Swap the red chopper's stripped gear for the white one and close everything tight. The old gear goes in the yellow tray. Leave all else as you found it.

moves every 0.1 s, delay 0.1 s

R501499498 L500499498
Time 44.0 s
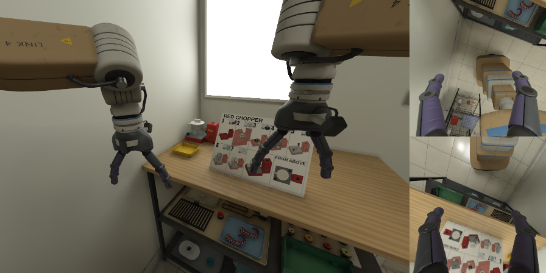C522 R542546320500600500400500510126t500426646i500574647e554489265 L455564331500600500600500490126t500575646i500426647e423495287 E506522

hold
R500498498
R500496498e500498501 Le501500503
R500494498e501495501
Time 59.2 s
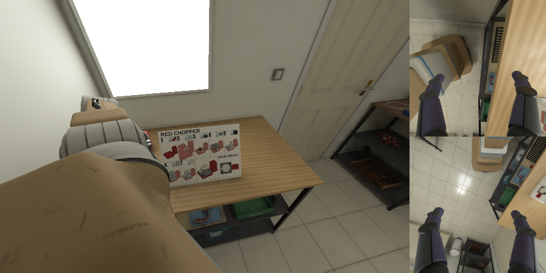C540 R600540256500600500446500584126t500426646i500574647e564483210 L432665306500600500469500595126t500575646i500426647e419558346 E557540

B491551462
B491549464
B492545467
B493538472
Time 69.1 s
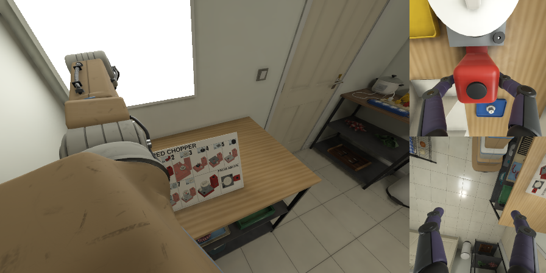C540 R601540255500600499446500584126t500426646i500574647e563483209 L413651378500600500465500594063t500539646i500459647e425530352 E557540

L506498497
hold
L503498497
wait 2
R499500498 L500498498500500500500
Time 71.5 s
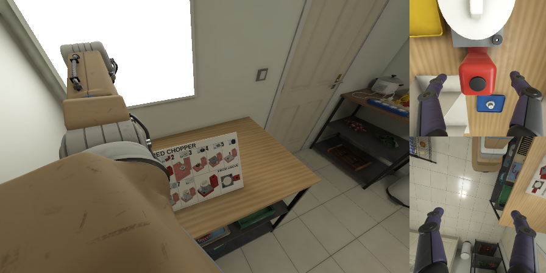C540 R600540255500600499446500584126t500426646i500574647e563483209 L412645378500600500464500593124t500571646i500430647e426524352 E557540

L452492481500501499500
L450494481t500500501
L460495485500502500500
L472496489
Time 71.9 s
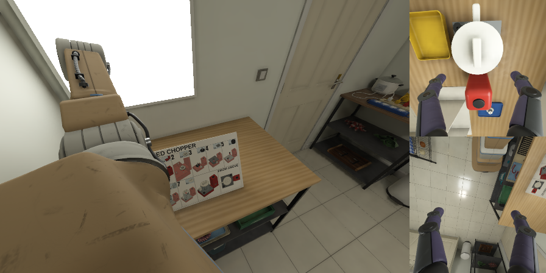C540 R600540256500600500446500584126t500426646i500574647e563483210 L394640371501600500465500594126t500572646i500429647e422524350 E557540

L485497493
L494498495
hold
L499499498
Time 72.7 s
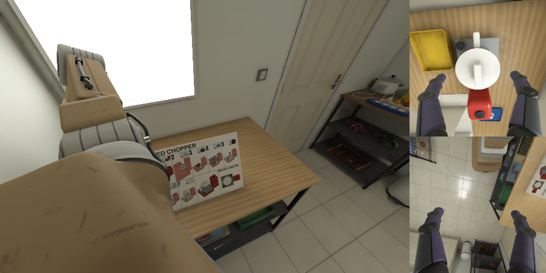C540 R600540255500600499446500584126t500426646i500574647e563483210 L386640368500600500466500594126t500572646i500429647e421527349 E557540

L500516498
L500522498
L499522499
L499519499
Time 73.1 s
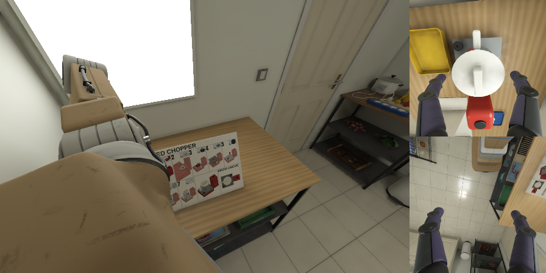C540 R600540256500600500446500584126t500426646i500574647e563483210 L386647368501600500466500594126t500571646i500429647e420533350 E557540

L500516499
L500509499
hold
L500499498
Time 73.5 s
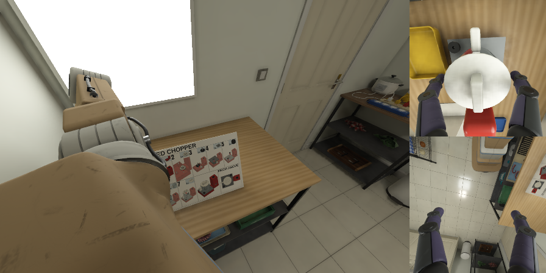C540 R600540255500600500446500584126t500426646i500574647e563483210 L386654368500600500466500594126t500571646i500429647e419540350 E557540

hold
Lt500495500i500505500
hold
Li500504500
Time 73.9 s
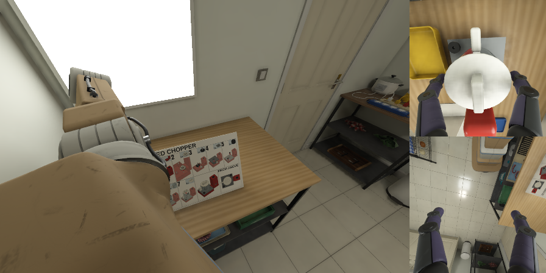C540 R600540255500600500446500584126t500426646i500574647e563483210 L386654368500600500466500594120t500569647i500432647e419540350 E557540

Lt500498500i500504500
Lt500498500i500504500
Lt500497500i500504500
Lt500497499i500504499
Lt500497499i500504499
Lt500497500i500504500
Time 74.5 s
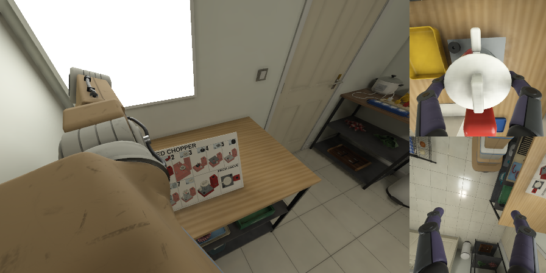C540 R600540255500600499446500584126t500426646i500574647e563483210 L386654368500600500466500594104t500562646i500441646e419540350 E557540

Lt500497500i500505500
Lt500497500i500506500
Lt500496500i500501500
Lt500497500
Lt500501500i500502500
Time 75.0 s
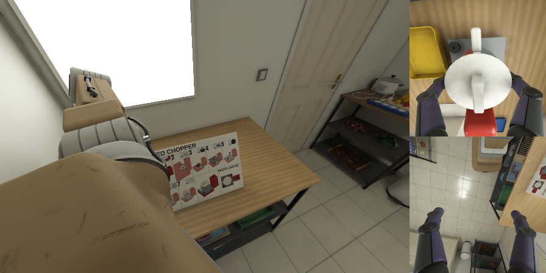C540 R600540256500600500446500584126t500426646i500574647e563483210 L386654368500600500466500594098t500558646i500443646e419540350 E557540

Lt500491501i500520501
Lt500479501i500537498
Lt500469499i500547493
hold
Lt500469498i500547492
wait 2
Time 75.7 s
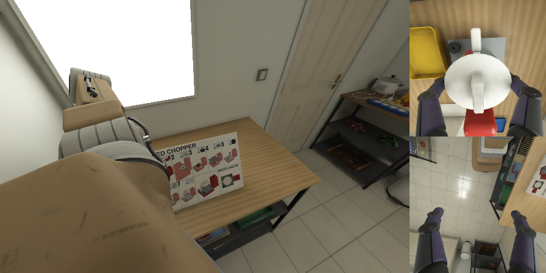C540 R600540256500600499446500584126t500426646i500574647e563483210 L386654368500600500466500594093t500555646i500446647e419540350 E557540

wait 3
L501498499
hold
hold
L501498499500481500500
L501498499500461500500
L501498499501453500500
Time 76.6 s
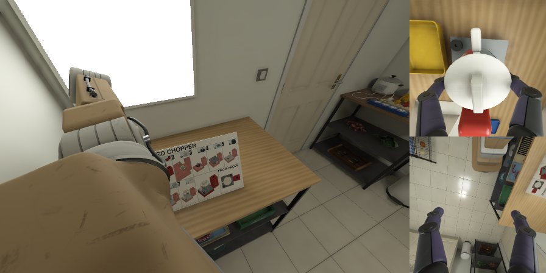C540 R600540255500600500446500584126t500426646i500574647e563483210 L386654368500600500449500586093t500555646i500446647e419540350 E557540

L501498499501456500500
L500498499500471500500
L500499499
hold
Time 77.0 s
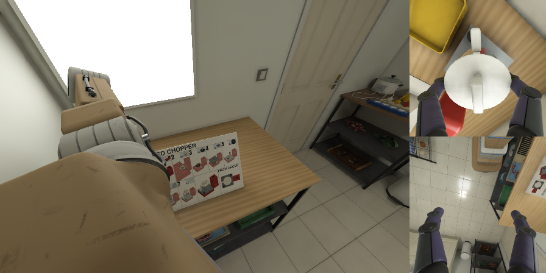C540 R600540256500600500446500584126t500426646i500574647e563483210 L386654368500600500414500550093t500555646i500446647e419540350 E557540

hold
R499499498 L500491499
L500483499
L500476498
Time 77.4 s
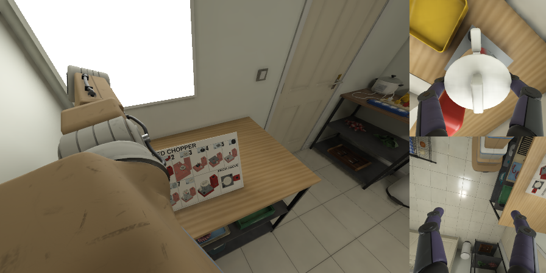C540 R600540256500600499446500584126t500426646i500574647e563483210 L386652368500600500414500550093t500555646i500446647e419539350 E557540

L500473498
L500469498
L500470497
L502476491
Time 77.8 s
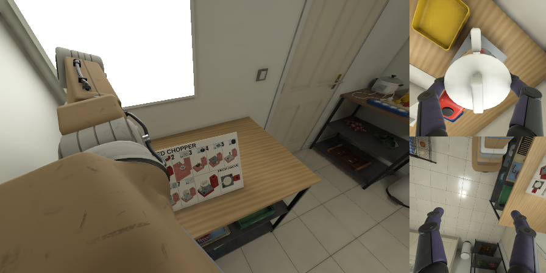C540 R600540255500600499446500584126t500426646i500574647e563483210 L386641368500600500414500550093t500555646i500446647e420529349 E557540

L507484483
L516496470500501499500
L524507458
L525514452500502500500
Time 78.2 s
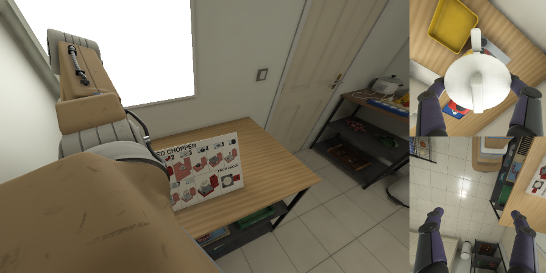C540 R600540255500600499446500584126t500426646i500574647e563483210 L391637359500600501414500551093t500555646i500446647e422520348 E557540

L520516449
L512516447499502499500
L504514445499502499500
L498511445
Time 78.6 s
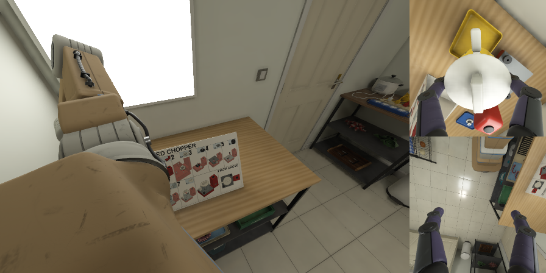C540 R600540256500600499446500584126t500426646i500574647e563483210 L398644338500600500416500554093t500555646i500446647e421523349 E557540

L496509445500502500500e495543503
L499507444e496548501
L502505444500502500500e491548493
L506509448e486545485
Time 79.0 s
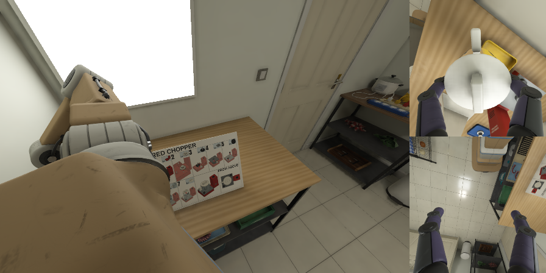C540 R600540256500600499446500584126t500426646i500574647e563483210 L398648315500600500417500556093t500555646i500446647e419540349 E557540

L507515455e487542482
L505523466500501500500e490537482
L503529481
L500525491
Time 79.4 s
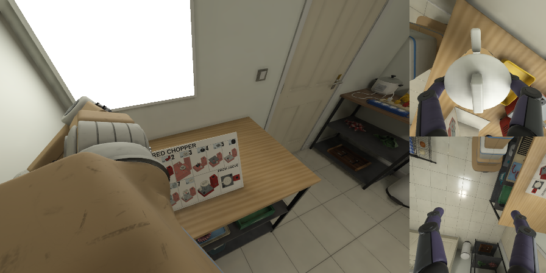C540 R600540256500600500446500584126t500426646i500574647e563483210 L400657299501600500418500557093t500555646i500446647e413558343 E557540

L500516497
L501506499
L500501499
hold
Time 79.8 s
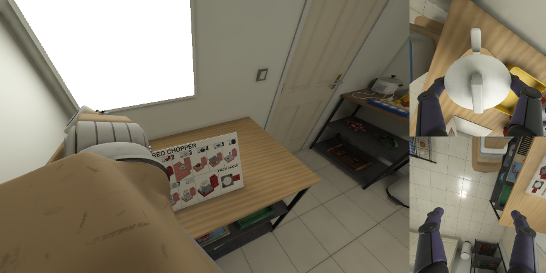C540 R600540256500600499446500584126t500426646i500574647e563483210 L400663298501600500418500557093t500555646i500446647e413564340 E557540

hold
Lt500477499i500536496
Lt500492501i500513501
Lt500501500i500499500
Lt500503500i500497500
Lt500505500i500496500
Lt500513500i500486500
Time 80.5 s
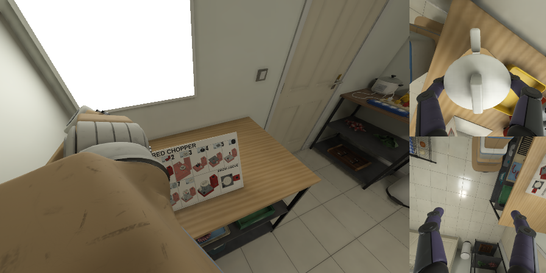C540 R600540256500600500446500584126t500426646i500574647e563483210 L400663298500600500418500557098t500557646i500443646e413564340 E557540

Lt500513500
Lt500508500i500492500
Li500499500
hold
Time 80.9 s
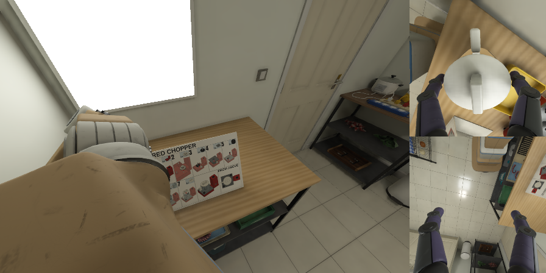C540 R600540256500600500446500584126t500426646i500574647e563483210 L400664298500600500418500557125t500571646i500429646e413564340 E557540

hold
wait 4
L499499498
hold
hold
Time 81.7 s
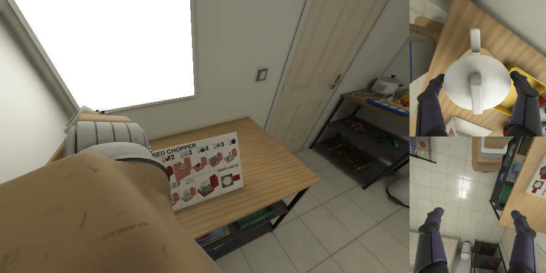C540 R600540256500600500446500584126t500426646i500574647e563483210 L400664298500600500418500557124t500571646i500430647e413564340 E557540

hold
L500489498t500489500i500512500
L500479499
L500472498t500490499i500511499
L500469499t500494499i500511499
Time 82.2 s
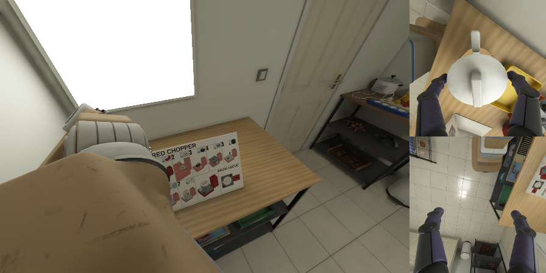C540 R600540256500600499446500584126t500426646i500574647e563483210 L400659298500600500418500557106t500562647i500439647e413562341 E557540

L499468505501504500500t500495500i500499500
L497470513501508500500t500495500i500497500
L492477526500515499500t500494500
L488485537500521499500t500492500
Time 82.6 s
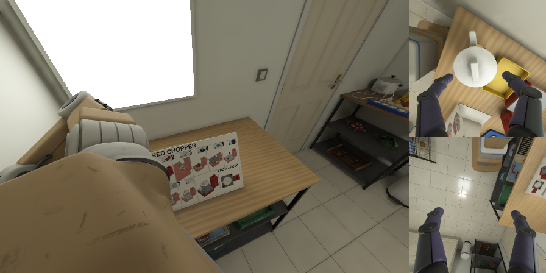C540 R600540256500600500446500584126t500426646i500574647e563483210 L400647301499600501421499562095t500555646i500443647e414553344 E557540

L484494543500525500500t500492500
L481501546500527500500t500493500
L480509545500528500500t500495500
L480514542500528500500t500497500
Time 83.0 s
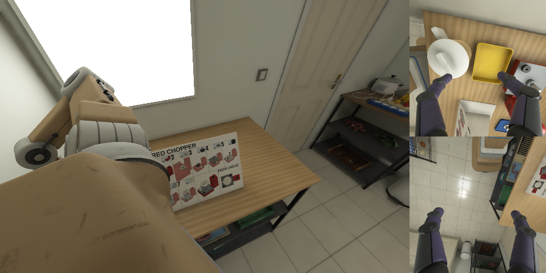C540 R600540256500600499446500584126t500426646i500574647e562483210 L393644318501600500447500585087t500545646i500442646e419540350 E557540

L480517542501529501500t500497500
L480518541501529501500t500497500
L481519541501528500500t500496500
L482518538501526501500
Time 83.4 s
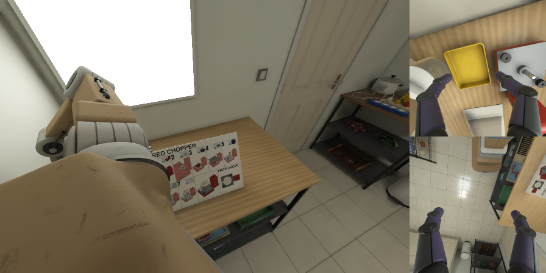C540 R600540256500600500446500584126t500426646i500574647e563483210 L385651337501600500487500599083t500541646i500442646e419541350 E557540

L485514530501522501500t500494500
L489509521501516501500t500489500
L494505510501508500500t500489500
L498501503501503500500t500499500i500508501
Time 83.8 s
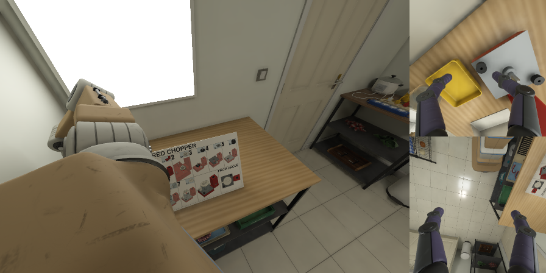C540 R600540256500600499446500584126t500426646i500574647e563483210 L378658350501600500519500598075t500534646i500442646e417549348 E557540

Lt500492497i500524500
Lt500497500i500510500
Li500511499
Li500512500
